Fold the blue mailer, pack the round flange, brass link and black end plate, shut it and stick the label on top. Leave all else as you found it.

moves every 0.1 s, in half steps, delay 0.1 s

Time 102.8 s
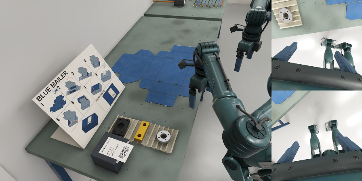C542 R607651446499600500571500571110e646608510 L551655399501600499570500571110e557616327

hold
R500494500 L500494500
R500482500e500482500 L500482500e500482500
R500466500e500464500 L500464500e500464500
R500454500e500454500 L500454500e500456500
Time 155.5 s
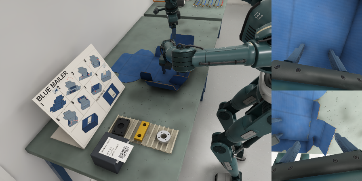C542 R536650537506599509488491599106e600603563 L533694492509598519592499460070e533614412

R464514516488464495500
R467518516488464495500
R469522513488464495500
R474528511490464493500
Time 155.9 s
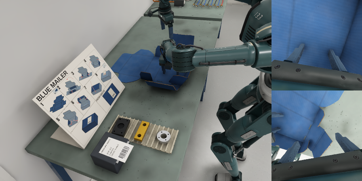C542 R530652540508600503464500593106e596605559 L533694492509598519592499460070e533614412

R476532511490464493500
R479536508487464493500
R483538506487464493500
R485540505488464495500
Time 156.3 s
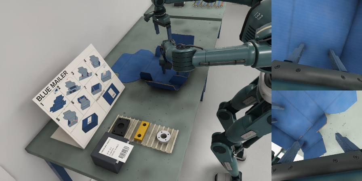C542 R525659541513599497440510580106e592610553 L533694492509598519592499460070e533614412

R486544506488464495500
R486544506488464495500
R487542505488466495500
R492526503494480497500
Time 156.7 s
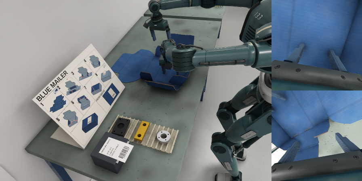C542 R523668542518598492422519559106e587614545 L533694492509598519592499460070e533614412

hold
hold
R496502502500500500500
hold
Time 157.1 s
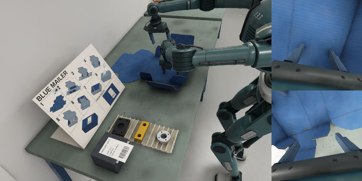C542 R523670542519598492418520554106e587615544 L533694492509598519592499460070e533614412

R497516500499494499500
R497536500497486500500
R499552499496482502500
R500556497496480502500
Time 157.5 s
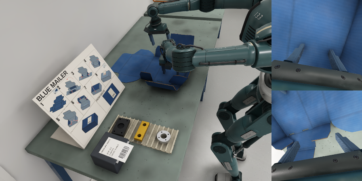C542 R523674542519598492415521548106e587618543 L533694492509598519592499460070e533614412

R505542494497484500500e506514508
R517518491e518500533
R524490492499500501500
R527468492496502502500
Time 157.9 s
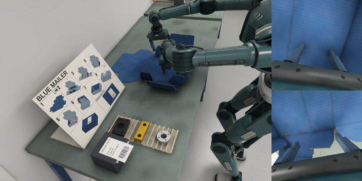C542 R525680540519598492411520540106e590619550 L533694492509598519592499460070e533614412

R531462487490502502500
R536470484483502504500
R540480483479504502500
R542488481477504501500
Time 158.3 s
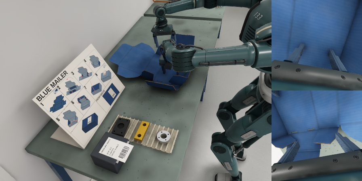C542 R531672538513598485410518540107e599617562 L533694492509598519591499460070e533614412

R543496480479504502500
R546502480479504502500
R547508481482504499500
R547516481e535508527
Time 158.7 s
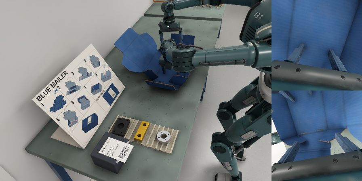C542 R540669534506596471410517540106e610620572 L533694492509598519591499460070e533614412

R546522482501498490500
R545530484509496487500
R534536490514498494500
R517538496513500507500
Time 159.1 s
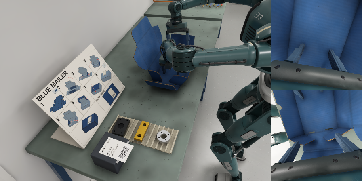C542 R549670530506597475410516540105e614619575 L533694492509598519591500460070e533614412

R504534501508500510489
R500528503501498501500
R496524502501498493479 L499512499
R494522495 L500484497
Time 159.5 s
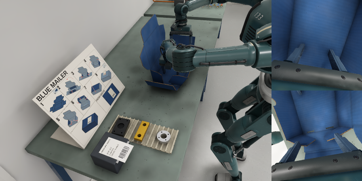C542 R550673530499598482409507540087e616619576 L533694492509598519591499460070e533614412

R492520490500500494492 L501450496500492497496e498468485
R491520486500500494500 L500424494502478491500e499456477
R492520485 L498420490501468487500e500456473
R491520486 L497422489501466484500
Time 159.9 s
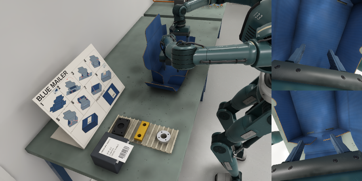C542 R548673528501598483409508541078e613619574 L533682490511597520595496470066e533606407

R492522490 L497426489502466483500
R496522496 L497428486501466482500
L493436478499466483500
L487446467499466483500
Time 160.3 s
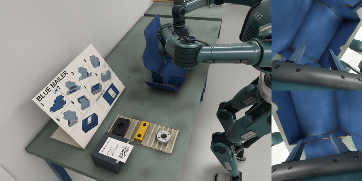C542 R548673526501598483409508541078e612619573 L533666487517596524599484496066e533600399

L480458454501466484500e510480444
L472470442501466484500
L470476435499466483500
L467480432499466483500
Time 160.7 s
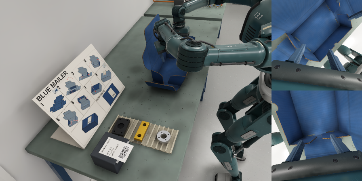C542 R547673526500598483409508541078e612619573 L528656476520593530594473522066e536598386

L466482431501466484500
L466482431501466484500e526498437
L467486432499466483500
L467496435499466483500
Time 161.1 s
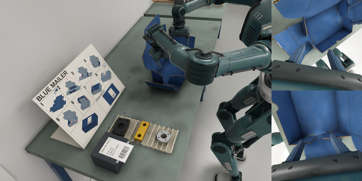C542 R547673526500598483409508541078e612619573 L521651458523590537578461548066e541598372

L468512438501466484500
L466526439501466484500
L465538444499466483500
L466546445498466485500
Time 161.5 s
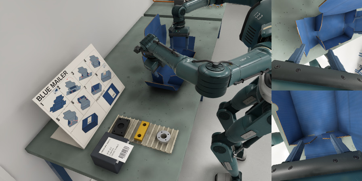C542 R547673526500598483409508540078e612619573 L515655446523587542561453564066e546603362

L466550445499466486500e519512474
L465550444501466484500
L473536459501474487500
L486520482500488494500
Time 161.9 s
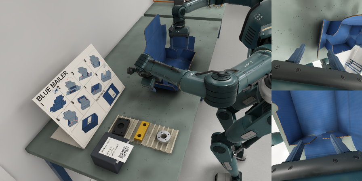C542 R547673526501598482409508540078e612620573 L508665434522585548537447577066e550606357

L494506497
hold
L499502501
L499518504501500499500
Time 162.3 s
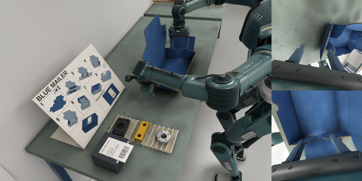C542 R547673526501598482409508540078e612620573 L507666433521585549534447578066e550606357

L498544509507500495500
L496564510511502494500
L495570512513502495500
L502550524514500494512
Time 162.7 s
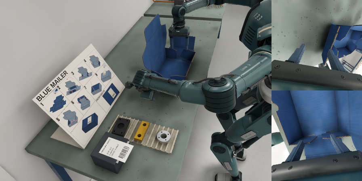C542 R547673526501598482409508540078e612620573 L507677435525580554533440573066e548611359

L515514546517500494500
L524490563518500492500e492504512
L527484568518500492500
R500524503500502494485 L528486567518500492500
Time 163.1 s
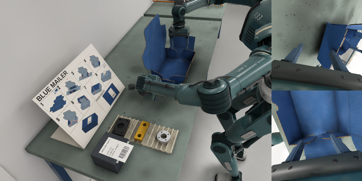C542 R547673526500598483409507540078e612619573 L512677447529571565529429565078e546614362

R502526504501502496500 L528486567518500492500
R500526506503502497474 L527490568515500492505
R499524504504502501500 L527492568514500494500
R497520503505500507484 L528498567501500499493e483494528
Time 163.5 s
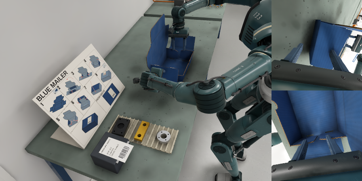C542 R546675527499599485409506542047e612619573 L518675461533560573524420555083e544617365

R499518501505500510500 L528502567483500506500
R501518501505500507500 L525504558471500514486
R501516501501500501500 L516508539470500518500
L509508522470500521500
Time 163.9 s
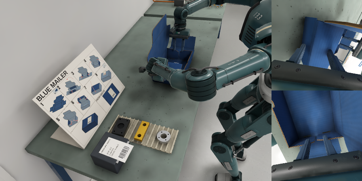C542 R546675527493599488409499542038e614620574 L524675473526574561531433568064e539610375

L506508514471500523500
L505510510473498524500e489442544
L502512507473498524500
L502512507474496525495
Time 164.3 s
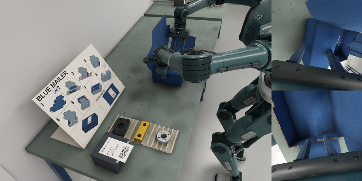C542 R546675527493599488409499542038e614620574 L525677475511589545540455580064e536598384

L502514504476496527500e495464547
L500516503477494528500e495480541
L499516499477494528500e495490541
L497518497479492529500e495496538
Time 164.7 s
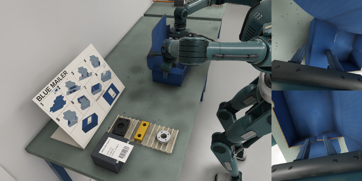C542 R546675527493599488409499542038e614620574 L525680475490595528544479587059e536592394

L497524497480492531500e492510541
L496524499487492529460e493514534
L491518495494494524460e495514517
L490518488498496520460
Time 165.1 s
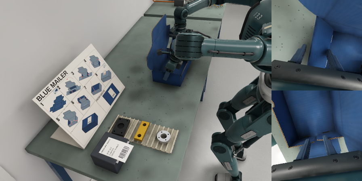C542 R546675527493599488409498542038e614620574 L524684475466592518542497591059e534594400

L489516485499496516500
L492514485501498511460e498518493
L494508492500500508462e498520487
L494506492499498504500e498518487
